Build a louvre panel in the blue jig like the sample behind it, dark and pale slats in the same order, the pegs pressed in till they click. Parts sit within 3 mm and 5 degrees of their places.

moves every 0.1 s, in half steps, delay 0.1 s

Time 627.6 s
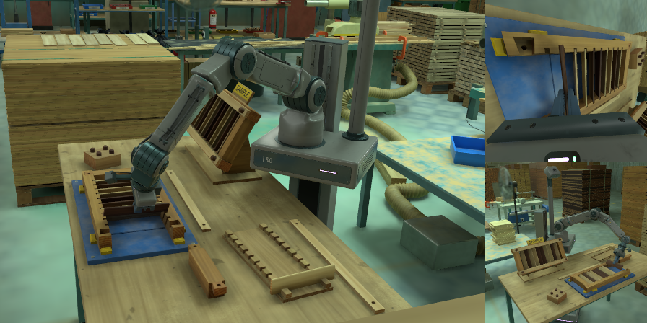C520 R435664594474582551471443577006e498564616

R503512510
R501514511e492502506
R495518513499500498500
R493528517502504495500
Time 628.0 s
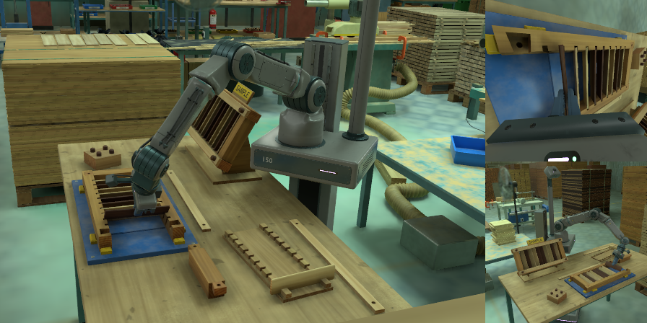C520 R435667596474582551471443577006e497565617

R490534520503506492500
R490534520503504492500
R494528519500502496500
R496516511
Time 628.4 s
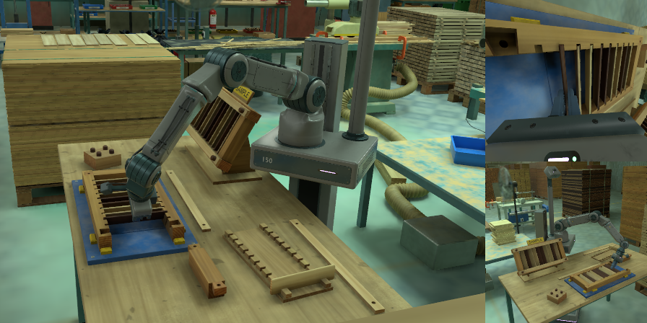C520 R433674600480582553471443577006e492570618

hold
R500500500
hold
R500500500500500500514
hold
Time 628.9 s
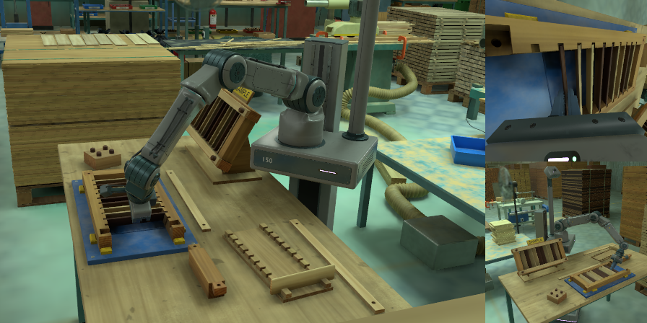C520 R433675601480582553471443577006e491571618

hold
hold
R501496497
R504482489
R508466476
